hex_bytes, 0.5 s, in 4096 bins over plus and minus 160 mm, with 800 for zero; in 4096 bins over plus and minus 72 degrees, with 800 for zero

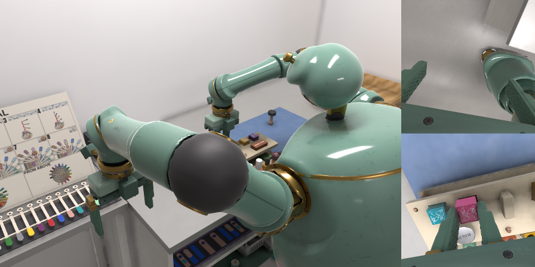R 69 638 983, 0 100 -1, 79 0 61, 26. L -161 528 541, 0 100 0, 75 0 66, 110. Base. Camera 745, 0 52 86, 100 0 0

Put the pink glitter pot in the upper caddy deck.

8067FD80E800800800DB0800800800800800800000800800800
